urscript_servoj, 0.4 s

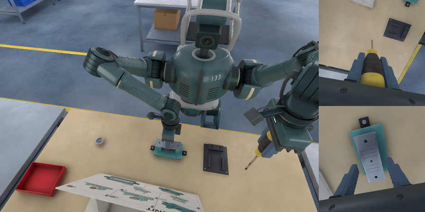R joints 130 29 -122 127 -66 63 -8, 329 -100 93, 0 0 -100, -100 1 0, 54. L joints 145 17 -127 60 -38 105 126, 479 159 380, -1 0 -100, -100 -5 1, 29. Torso joints 331. Base. Camera 758 -59 790, -66 -13 -74, -18 98 -1
servoj([2.2744, 0.5104, -2.1338, 2.2083, -1.1443, 1.1052, -0.1431]) # right
rq_move(130) # right
servoj([2.5290, 0.2932, -2.2120, 1.0495, -0.6667, 1.8334, 2.1924]) # left
rq_move(188) # left
set_torso([0.331])
set_base([0.000, 0.000, 0.0000])

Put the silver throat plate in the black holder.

servoj([2.2555, 0.5026, -2.1498, 2.2134, -1.1748, 1.0875, -0.1327]) # right
servoj([2.5287, 0.2922, -2.2120, 1.0482, -0.6667, 1.8340, 2.1920]) # left
rq_move(255) # left
